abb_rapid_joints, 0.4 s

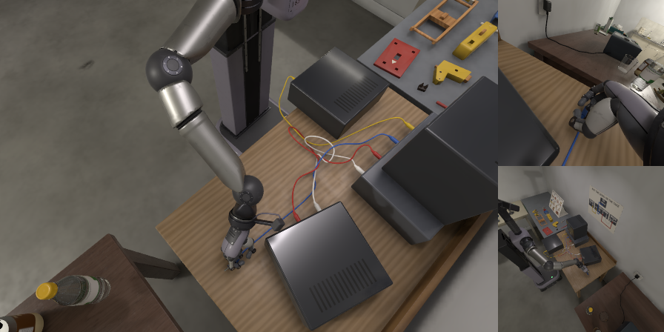R joints 83 81 64 82 38 47 -43, 473 -567 825, 47 -2 -88, -4 -100 0, 2, tips 15 29 90, 15 50 92, 5 37 62, -8 34 55. Torso joints 777. Base. Camera 529 -597 1560, -29 27 -92, 71 70 -2
MoveAbsJ [83.2,81.5,64.4,81.6,37.7,47.4,-42.6], vmax, fine, tool0;
g_MoveTo 2.1;
Set_thumb [14.6,28.5,90.5];
Set_index [15.4,49.6,91.7];
Set_middle [5.3,36.7,62.3];
Set_ring [-8.1,33.6,55.1];
Set_torso [777.0];
Set_base [0.0,0.0,0.0];

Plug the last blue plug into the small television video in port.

MoveAbsJ [80.0,78.4,62.5,78.3,35.8,44.3,-37.3], vmax, fine, tool0;
Set_thumb [15.2,28.9,90.7];
Set_index [15.3,49.8,91.8];
Set_middle [5.3,36.7,62.4];
Set_ring [-8.1,33.6,55.2];
Set_base [0.1,0.0,0.0];
